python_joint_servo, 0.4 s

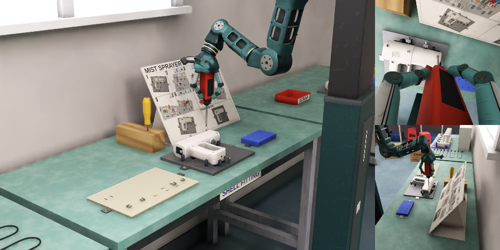R joints 17 6 109 40 -104 111, 417 -35 203, 0 -2 -100, -42 -91 1, 38, tips 0 -22 150, 26 15 152, -25 15 152. Torso joints 820. Base. Camera -481 1586 674, 49 -82 -30, -86 -52 0
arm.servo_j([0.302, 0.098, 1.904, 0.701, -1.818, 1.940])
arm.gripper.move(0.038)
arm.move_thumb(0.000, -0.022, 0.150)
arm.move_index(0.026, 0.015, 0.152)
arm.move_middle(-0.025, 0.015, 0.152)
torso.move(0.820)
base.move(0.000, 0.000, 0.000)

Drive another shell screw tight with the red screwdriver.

arm.servo_j([0.303, 0.090, 1.884, 0.697, -1.797, 1.922])
arm.gripper.move(0.023)
arm.move_thumb(0.000, 0.002, 0.136)
arm.move_index(-0.011, -0.006, 0.128)
arm.move_middle(0.012, -0.006, 0.127)
